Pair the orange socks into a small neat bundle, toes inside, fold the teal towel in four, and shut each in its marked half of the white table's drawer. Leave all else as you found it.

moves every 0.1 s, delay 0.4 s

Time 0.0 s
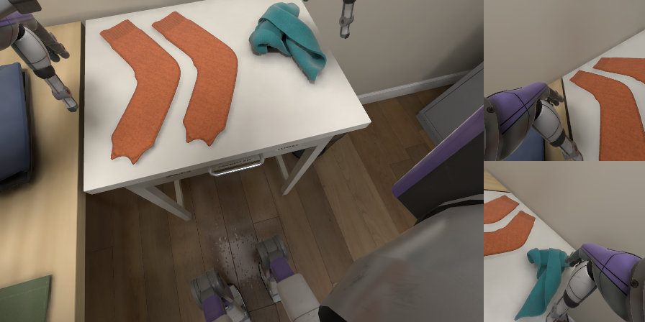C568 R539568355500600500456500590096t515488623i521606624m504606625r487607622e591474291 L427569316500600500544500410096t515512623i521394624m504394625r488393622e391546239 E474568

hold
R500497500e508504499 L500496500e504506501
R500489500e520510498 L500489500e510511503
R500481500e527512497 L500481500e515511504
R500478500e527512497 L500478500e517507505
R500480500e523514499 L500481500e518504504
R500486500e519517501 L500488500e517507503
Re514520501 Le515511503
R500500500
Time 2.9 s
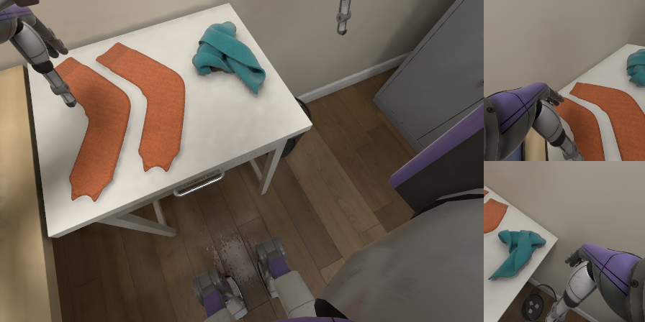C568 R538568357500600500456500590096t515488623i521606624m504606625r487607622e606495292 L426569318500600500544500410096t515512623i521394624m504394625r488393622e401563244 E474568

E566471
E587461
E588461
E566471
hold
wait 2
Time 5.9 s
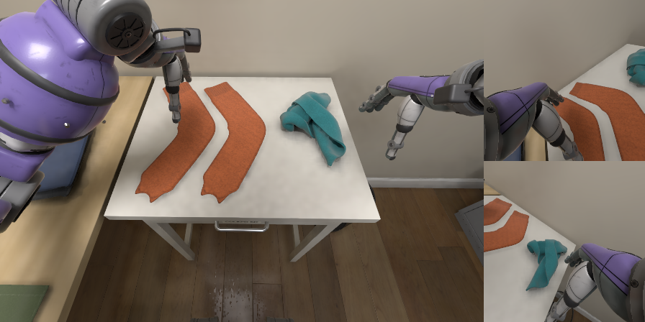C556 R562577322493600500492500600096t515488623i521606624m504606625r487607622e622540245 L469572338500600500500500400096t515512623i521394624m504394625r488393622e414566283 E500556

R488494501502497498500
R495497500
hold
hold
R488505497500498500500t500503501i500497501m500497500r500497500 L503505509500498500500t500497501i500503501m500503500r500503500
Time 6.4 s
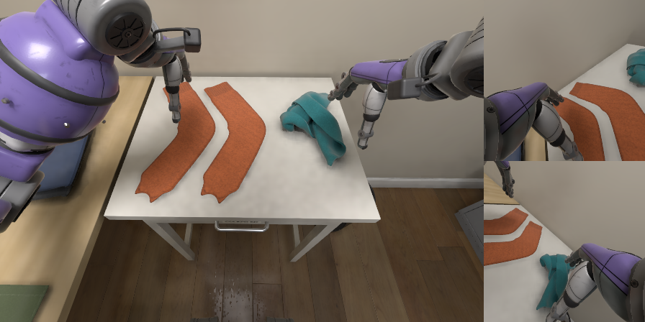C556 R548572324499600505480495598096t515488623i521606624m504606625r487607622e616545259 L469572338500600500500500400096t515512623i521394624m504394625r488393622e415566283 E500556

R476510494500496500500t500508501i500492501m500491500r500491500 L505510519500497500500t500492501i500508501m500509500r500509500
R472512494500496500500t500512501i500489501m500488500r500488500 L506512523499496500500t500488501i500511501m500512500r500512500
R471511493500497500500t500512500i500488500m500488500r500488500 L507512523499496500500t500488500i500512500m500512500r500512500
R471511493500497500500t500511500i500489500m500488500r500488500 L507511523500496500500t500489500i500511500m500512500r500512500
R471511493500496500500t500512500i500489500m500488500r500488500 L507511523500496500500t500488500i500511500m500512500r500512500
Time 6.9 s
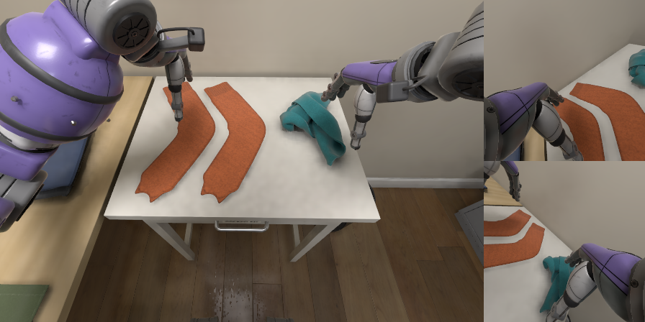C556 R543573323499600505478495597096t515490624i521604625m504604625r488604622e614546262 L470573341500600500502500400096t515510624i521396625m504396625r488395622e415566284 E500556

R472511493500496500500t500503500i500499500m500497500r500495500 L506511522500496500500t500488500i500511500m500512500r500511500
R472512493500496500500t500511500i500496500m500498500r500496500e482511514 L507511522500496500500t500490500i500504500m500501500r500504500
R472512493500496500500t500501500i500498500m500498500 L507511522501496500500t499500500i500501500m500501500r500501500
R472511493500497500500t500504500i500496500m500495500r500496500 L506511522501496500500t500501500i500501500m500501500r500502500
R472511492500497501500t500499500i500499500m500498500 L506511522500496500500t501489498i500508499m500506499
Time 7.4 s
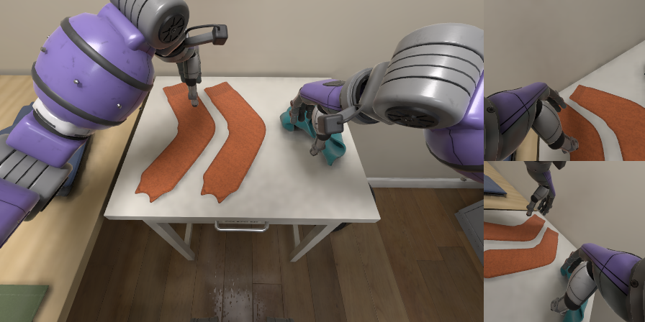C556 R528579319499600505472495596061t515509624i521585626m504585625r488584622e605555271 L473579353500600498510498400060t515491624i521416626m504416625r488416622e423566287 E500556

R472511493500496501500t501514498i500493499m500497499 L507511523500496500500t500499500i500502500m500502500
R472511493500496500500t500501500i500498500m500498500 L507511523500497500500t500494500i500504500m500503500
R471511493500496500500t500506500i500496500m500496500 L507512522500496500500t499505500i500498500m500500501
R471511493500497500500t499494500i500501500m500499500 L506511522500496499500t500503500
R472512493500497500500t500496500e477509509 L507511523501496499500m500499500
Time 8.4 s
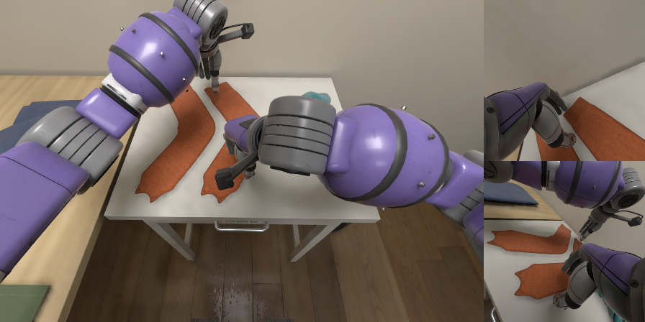C556 R497592312498600505459495591049t515515624i521579625m504579625r488580622e581568283 L480592378501600496524496403048t515484624i521422625m504422626r488421622e441561296 E500556

R495519499 L501518505
R499510499 L500510501
hold
L500505500
hold
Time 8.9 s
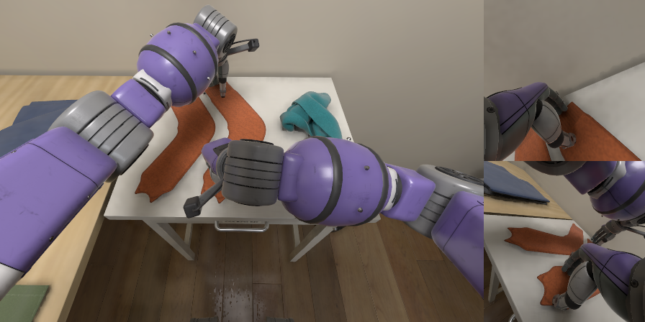C556 R487605309498600505458495590050t515514624i521579625m504579625r488580622e572575282 L483605387501600496525496403048t515485624i521422625m504421625r488421622e453557298 E500556

Li500498501
R501505501t502504500i500496500m500496500r500495500 L500505499t500495500i500503501m500503501r500505500
R500505502t501505500i500495500m500495500 L501505498i500504500m500504500
R500505503i500495500r500495500 L501505497t500495500i500505500m500504500r500505500
R499505504i500495500m500495500r500495500 L500505496t500496500i501506500m500505500r500505500
R499505504t501500500i500496500m500495500r500495500 L500505496t500496500r500505500
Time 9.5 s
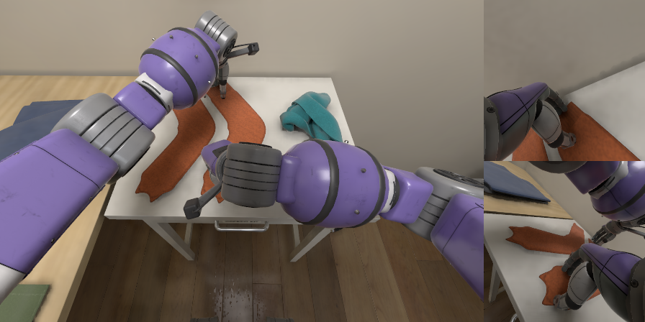C556 R487605309498600505458495590050t514515624i521579625m504579625r488580622e572576282 L483605388501600497525497403047t515485624i521423625m504423625r488421622e454558298 E500556

R500505504i500496500r500495500 L500505496i500505500m500504500r500505500
R500505504i500496500m500495500r500495500 L500505496t500496500i500506500m500504500r500505500
R500504503i500496500m500496500r500495500 L500505496t500496500m500504500r500505500
R499504503t501502501i500496500m500496500r500495500 L500505496t500496500i500506500m500504501r500505500
R499504504i500496500m500495500r500495500 L500505496t500496500i500506500m500504501r500505500
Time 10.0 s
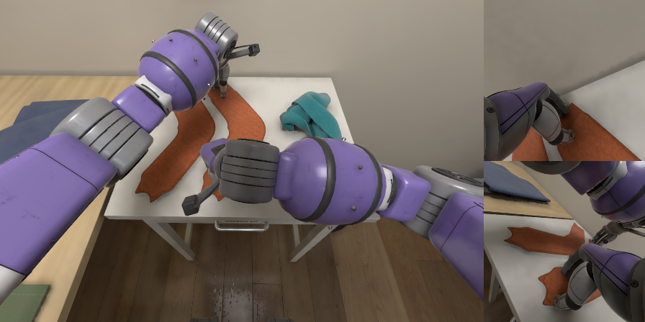C556 R486605310498600504457495590042t513514624i521571625m504571625r488571622e572575283 L484605387501600498525498403033t515477624i521429626m504429625r488430622e453559298 E500556

R499505504i500496500r500495500 L500505496t500496500i500506500m500505500r500505500
R500505504t502504500i500495500m500495500r500495500 L500505496t500496500i500506500m500505500r500505500
R500505504i500495500m500495500r500495500 L501505496t500496500i500506500m500505500r500505500
R500505504i500495500m500495500r500495500 L501505496t500496500i500506500m500505500r500505500
R500504504i500495500m500495500r500494500 L500505496t499495500i500506500m500505500r500505500
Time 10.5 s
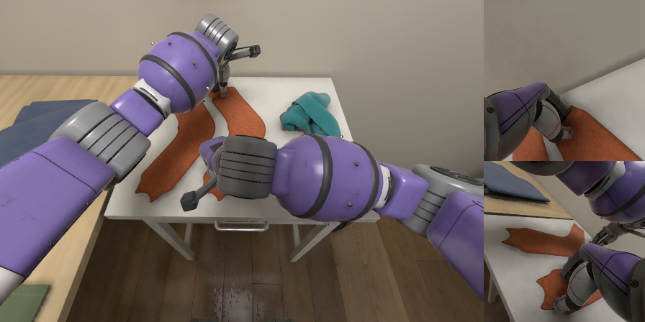C556 R485605312498600504457495590041t513509624i521565625m504564625r488563622e571575283 L484605385501600498525497403020t515472624i521437626m504436625r488438622e452560297 E500556

R499504504i500495500m500495500r500494500 L500505496t499495500i500506500m500505500r500506500
R499504504i500495500m500495500r500494500 L500505496t500495500i500506499m500505500r500506500
R499504504i500495500m500495500r500494500 L500505496t500494500i500507498m500505500r500506500
R500504504i500495500m500495500 L500505497t500494499m500505500
Ri500494499m500495500 Lt500494499i500502499m500505500
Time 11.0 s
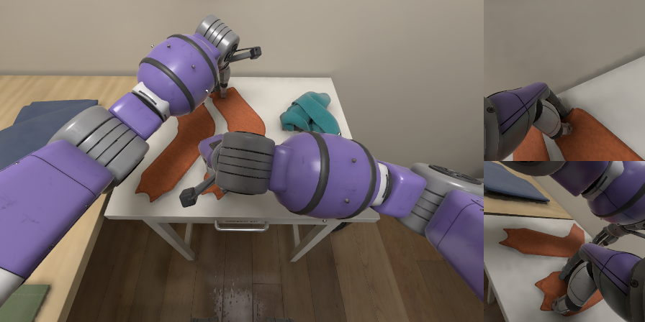C556 R485605313498600504457496590034t514508624i521557625m504557625r488554622e570575284 L484605383501600497525497403006t515466625i521446626m504444625r488446622e451561296 E500556

Rt501511500m500499499 L500504498t500493498i499503499m500502499
R501502501t502526497i499491496m500496497 L500502499t502479493i498511496m500504497
R502492501t503538492i498485493m501492496 L501492499t504467485i498518492m501508495
R504471502t504538488i498482491m501489495e502487509 L503471500t505462480i498522489m501510494e497487506
R505453501t503529489m501491496e499479516 L504454500i498523489m501511495e497480509
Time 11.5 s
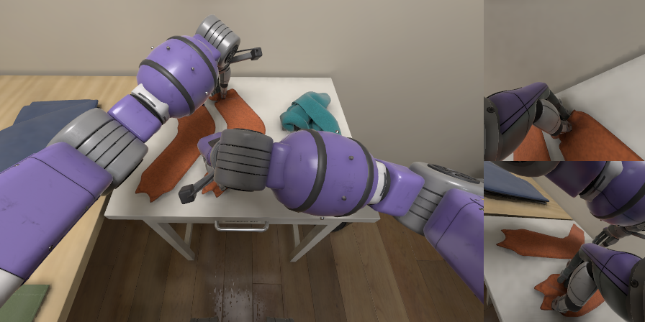C556 R484605314498600504457495590025t514509624i521549625m504549625r488548622e570575284 L485605382501600497525497403000t515464625i522449626m504450626r488453622e450562296 E500556

R502451500t503531488e494479517 L502452500e499479509
R494457501500501500500t503533487i498484491e484481518 L497457501t505463481
R481468502500502500500t503533487e472485517 L487467502500502500500m501511494
R470479503499503500500t503533487e464485516 L476480503500504500500
R462491502500504500500e463480516 L469491503500504500500t505464481i496524488
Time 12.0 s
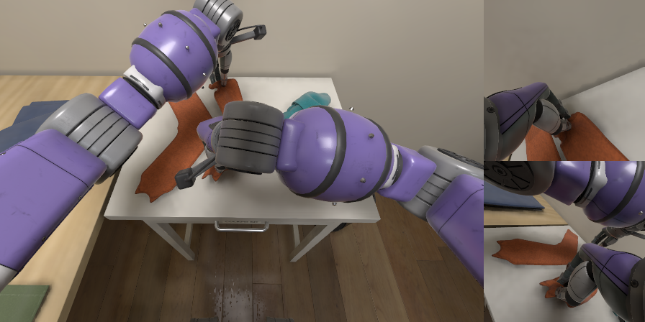C556 R486592314498600505458494590001t516528623i520543623m503544623r488548622e570570287 L486592382501600497525496403000t515461625i522448626m504449625r488453622e449558298 E500556

R459501501500504500500t503533486e465477515 L465501502500503500500t505464481
R461511500e468485509 L464512500500502500500
R464518500e470498501 L465519500
R468524499 L468524499
R474527499 L474527499
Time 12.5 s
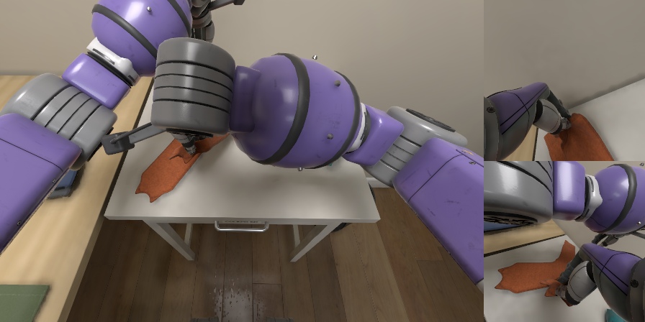C556 R472580315498600505462495592000t516529623i521545624m503544624r488547622e555560296 L475579383501600497520497402000t515459624i522448626m502451625r488453622e442552299 E500556

R479530499 L479531499
R483533499e489504497 L483533499
R486533499e492500499 L485532499e490508493
R489527500e492504497 L488527499e490502495
R494515499 L493515500
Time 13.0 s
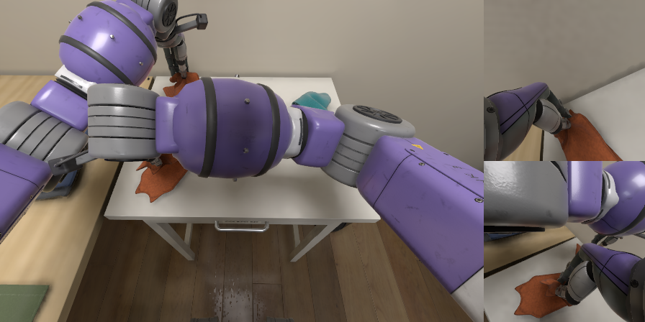C556 R455591315498600504463495593000t516529623i521545624m503544624r488548622e540559297 L458591383501600497519497402000t515459624i522447626m502451625r488453622e431558295 E500556

R498504499 L499504500
hold
hold
hold
R501501499t503532487i498483490m502493496 L499502501t505465482
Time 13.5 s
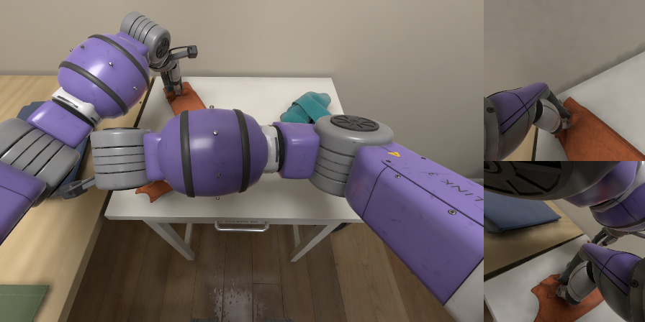C556 R449604315498600505463495593000t516529623i521545624m503544624r488547622e535562295 L452604382501600497519497402000t515459624i522447626m502451625r488453622e426562291 E500556

R501502498t502523493i499494497m501500499r499507501 L499503503t503478489i497514494m502503497r499493501
R501503497t500504499i501514501m500517502r499519502 L500503503t501503498i499494499m502487500r497481501
R501502497t499489501i501524502m500529503r499528501 L500502503t500522501i500480499m501478501r499478500
R501501497t499484502i501527501m501523501r501517499 L499502503t501525501i500480500m501478501r500480499
R501501497t499486501i500521499m501514499 L500501503t500521501i500479499m501485500r502489499
R501501497t500495500i500509499m500506499r501503498 L500500503t500509499i500489498m501494499r501494499
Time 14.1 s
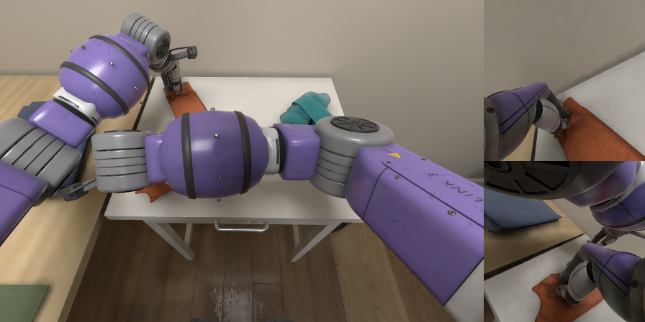C556 R449604314498600505463495593001t516531623i520547624m504548624r487552623e535562295 L452604383501600497519497402000t514459624i521446627m502449625r487449622e427562291 E500556

R501500497i500502500m500503500r500503499 L500500503i500495499
R501500497i500499501m500501500 L499500503t500499500i500502500
R501500497 L499500503i500504501
R501500497 L499500503
R502500497 L499500504
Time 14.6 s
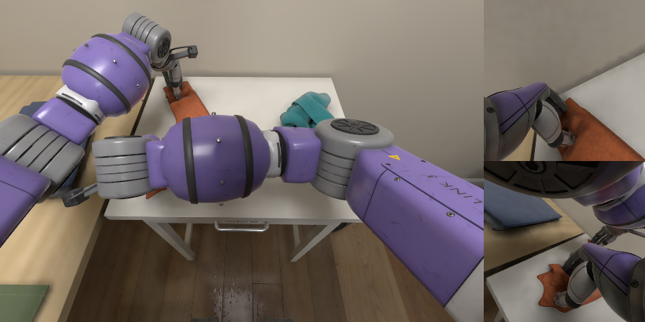C556 R450605312498600505463495593043t515518624i521577625m504575625r488574622e535563294 L452605385501600497519497402045t515483624i521421624m504425625r487425621e428561292 E500556

L500500504
R501500498 L500500503
hold
hold
hold
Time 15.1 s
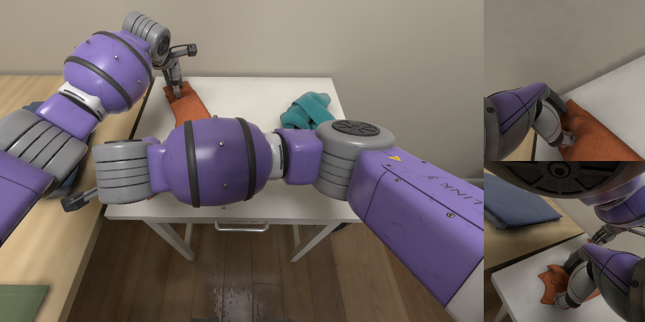C556 R450605311498600505463495593043t515518624i521576626m504576625r487576621e536563294 L451605387501600497519497402043t515482624i521425625m504425625r487424621e429560293 E500556

R501483500 L500482499t500506500i500494500m500494500r500494500
R503467500e500477511 L500465497500501500500t500511500i500488500m500488500r500488500
R511466501e508470515 L500466487500504500500
R521473503501500500500e519478512 L499478474500507500500t500506500
R533482505e532490507 L499490461501511499500
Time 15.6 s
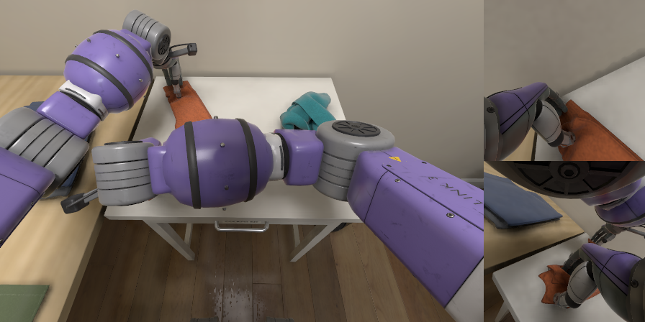C556 R451604310498600505463495593043t515518624i521576626m504576625r487576621e536563294 L451604387501600497519497402043t515482624i521425625m504424625r487424621e430560294 E500556

R544488507e544494503 L499497450501514499500
R548492507e549496499 L499501446501514500500
R550492508501500500500e551495496 L499502445501515500500
R549493507e551494493 L499503445501515499500e462503464
R549492507e550498487 L499502446501515499500
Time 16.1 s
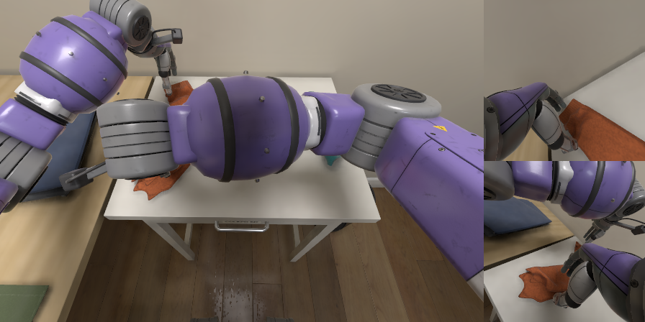C556 R462589312497600506463494593043t515518624i521576626m504575625r487576621e544553300 L451591374501600499506499400065t515493624i521413625m504413625r487412621e418561288 E500556

R549492507500500500500 L499502445500515499500
R550494508 L500502445500516499500
R549495508501500500500 L499502446501515500500
R550496507 L499503446501515500500
R549498507500502500500e545488469 L499509451500512499500
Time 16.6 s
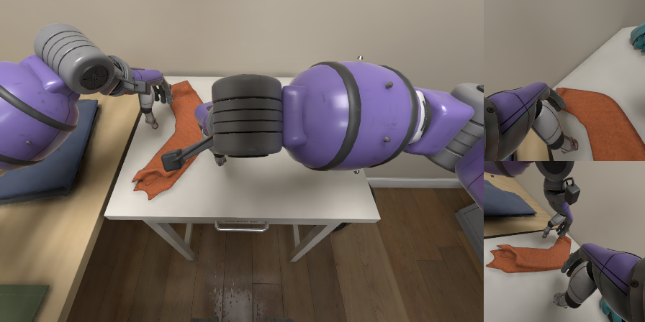C556 R489585316497600507463492593043t515518624i521576626m504575625r487576621e572551296 L451592345501600503479503402066t515494624i521413625m504413625r487412621e398565269 E500556

R550500508500504500500e541487467 L499516458500508499500
R549502508500505500500e535487466 L500522469500504499500
R549503508500506499500 L500526478499502500500
R549503507500506500500 L500524488
R546504507500505500500 L499519495
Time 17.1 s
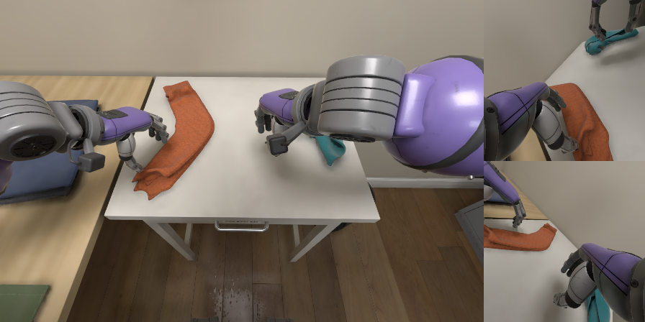C556 R516583320496600508465491593043t515518624i521576626m504575625r487576621e598547282 L450595317502600505456505411066t515494624i521413625m504413625r487412621e382556247 E500556

R530502504 L500511499
L500504500
R500500501 Lm500500501
Lt501500500
hold
